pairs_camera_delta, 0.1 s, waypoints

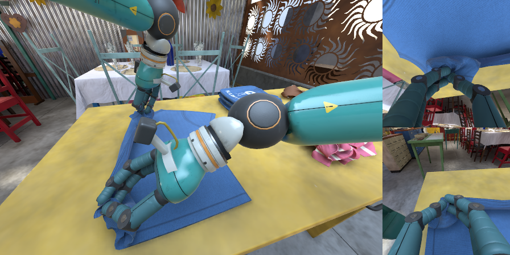R -116 111 190, -86 51 10, -24 -56 79, 0, tips 0 -7 145, 12 5 147, -12 8 146. L -150 -61 404, -39 66 64, -28 58 -77, 0, tips 0 10 145, 12 0 146, -12 -2 145. Base. Head 0 35. Camera 1057, 0 -82 -57

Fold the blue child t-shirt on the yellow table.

R: position x=-14 y=-6 z=-8 rotation rx=-0.2 ry=-0.9 rz=+1.3 thumb thumb_x=+0 thumb_y=+24 thumb_z=-15 index index_x=+0 index_y=-21 index_z=-11 middle middle_x=+0 middle_y=-18 middle_z=-9 | L: position x=-31 y=-19 z=-12 rotation rx=+0.4 ry=+0.3 rz=+0.2 thumb thumb_x=+0 thumb_y=-24 thumb_z=-14 index index_x=+0 index_y=+19 index_z=-11 middle middle_x=+0 middle_y=+17 middle_z=-9 | base forward=+0 left=+0 turn_left=+0.0 | head pan=-0.3 tilt=-0.3
